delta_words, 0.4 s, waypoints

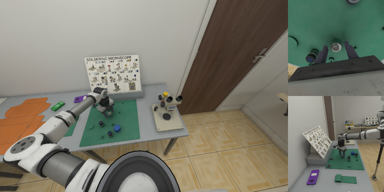R -274 639 432, -1 100 0, 60 1 80, 54. Base. Camera 679, 0 72 70, 100 0 0

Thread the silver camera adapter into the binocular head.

R down 6 tipaway 0 B500500500
